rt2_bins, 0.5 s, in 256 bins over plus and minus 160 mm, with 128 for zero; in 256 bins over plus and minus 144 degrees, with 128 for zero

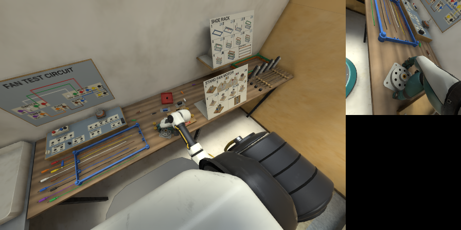R 404 -177 818, -1 0 -100, 64 77 -1, 84, tips 16 -2 124, 24 96 125, 6 96 125, -10 40 66, -21 39 60. Base. Head -29 55. Camera 53 -37 1553, 50 -28 -82, -49 -87 0

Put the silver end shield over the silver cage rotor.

0 128 128 128 128 128 128 120 128 141 128 128 117 128 128 117 128 128 128 128 128 128 128 128 128 128 128 128
